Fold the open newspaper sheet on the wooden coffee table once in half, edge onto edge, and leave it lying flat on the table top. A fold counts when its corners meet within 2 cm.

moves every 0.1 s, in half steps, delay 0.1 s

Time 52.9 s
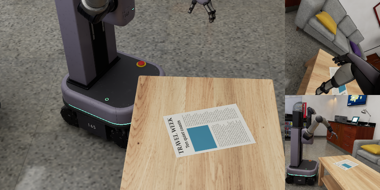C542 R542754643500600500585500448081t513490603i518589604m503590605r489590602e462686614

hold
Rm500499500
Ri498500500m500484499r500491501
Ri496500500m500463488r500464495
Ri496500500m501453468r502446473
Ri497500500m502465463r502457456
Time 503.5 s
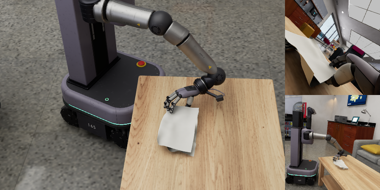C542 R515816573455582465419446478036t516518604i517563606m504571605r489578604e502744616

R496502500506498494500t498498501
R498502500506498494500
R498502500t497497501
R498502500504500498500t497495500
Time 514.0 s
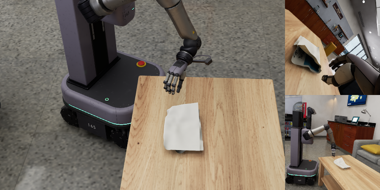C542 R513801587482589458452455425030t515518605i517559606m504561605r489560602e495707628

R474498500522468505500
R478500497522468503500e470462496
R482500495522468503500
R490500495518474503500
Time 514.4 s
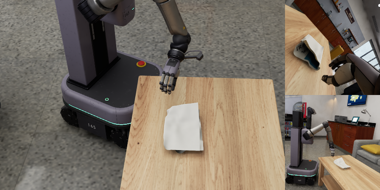C542 R509801588487593466468464412030t515518605i517559606m504561605r489560602e490701626

R494500498
hold
hold
hold
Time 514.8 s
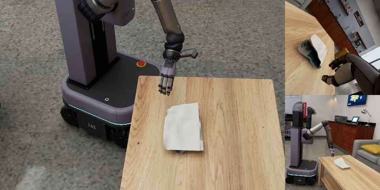C542 R508801587488595471477469408030t515518605i517559606m504561605r489560602e488699626

R500490496506496498500t498496500i500505500m500504500r500505500
R501484490512492499500t498488500i500514500m500512500r500513500
R503478478518488497500t498480500i500521500m500520500r500520500
R504478466522486499500t499481500i500519500m500518500r500519500
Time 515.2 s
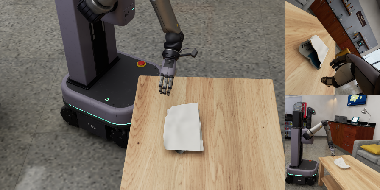C542 R508800586490597476480474405053t513507605i517573606m504573606r489572603e484696623

R507480456522486499500
R507486450522486497500
R507492448520486497500
R507494446518486497500
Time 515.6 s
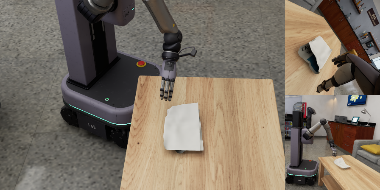C542 R510797579492599488488487402076t513495605i517584606m504583606r489584602e476693616

R507498444518488499500e459506447
R509500444518488499500e461512448
R509502446518488499500e461516448
R509504446518486497500
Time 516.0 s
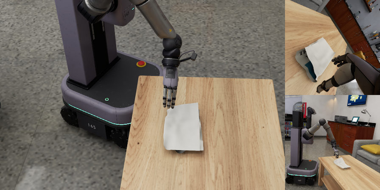C542 R511797570493600498495498400077t513495605i517584606m504583606r489584602e470695607

R509506446520486497500
R507508448522484497500
R507506456524484497500
R504508468524484497500
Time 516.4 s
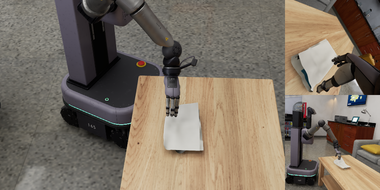C542 R512799562494599510503510401077t513495605i517584606m504584606r489584602e464699599

R503520480518488499500
R501534488512494499500
R500544494508498500500
R500548498506500500500
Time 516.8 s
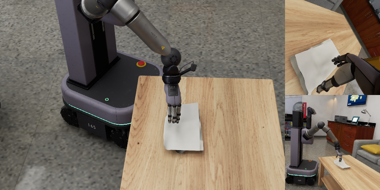C542 R513803559494598519508519402077t513495605i517584606m504584606r489584602e462704594

R500546500
R502542500e517526489
R502536502496500500500
R504532504492500500500
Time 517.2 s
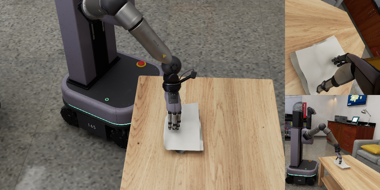C542 R513811559494598520508520402077t513495605i517584606m504584606r489584602e465708592

R506526506484500497500
R506524508476500497500
R505520510472500496500r500497500
R503516510470500498500t500505501i500498501m500499500r500495500
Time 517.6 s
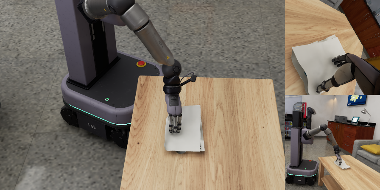C542 R514815560495599509508509401077t513495605i517584606m504584606r489584602e473708596

R503514510476500499500t500510502i500495501m500498500
R504512508480500499500t500511502i500494501m500497500
R502510504486500499500t500508501
R502506502490500499500t500505500m500498500r500499500
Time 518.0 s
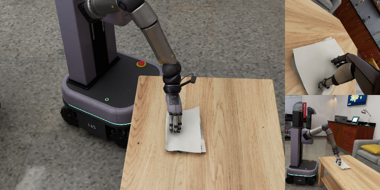C542 R514817560496600497508497400064t513504607i517579607m504581606r489580602e479710601

Rt500503500
R500502502t500500499i500500499r500498500
Rt501499500i500501500
Rt501498499i500502499
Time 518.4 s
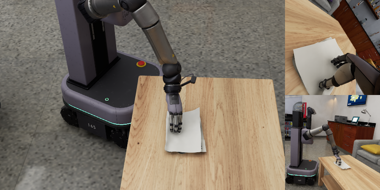C542 R515818560496600495508495400064t512503606i517579606m504580606r489578602e480710601

Rt501497500r500498500
Rt501497499
hold
Rt500497499i500501500
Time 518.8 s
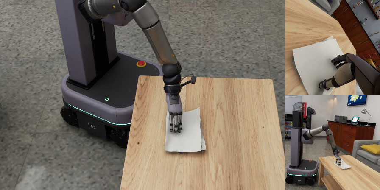C542 R514818560496600495508495400066t512502605i517580606m504580606r489576602e480710601

Rr500499500
Ri500499500
R500498502i501500500r500501500
R500494502t501495500i500503500m500504500r500505500
R500486502t501492500i500506500m500506500r500509500
R500480502t501492499i500505499m500507499r500509500
R500472500t500495499m500504500r500507500
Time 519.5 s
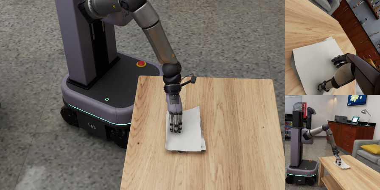C542 R514817560496600495508495400077t513495605i518585605m504584606r489582602e479709601

R500466500i500501500m500502500r500503500
R500458500
R500452502
R498446506
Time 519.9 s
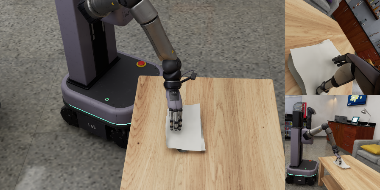C542 R514811560496600494508495400081t513492604i518587605m504587605r489587602e477704603

R497444514e469460512
R494446532496502500500
R489452553492504500500t500501500
R486462571488506499500
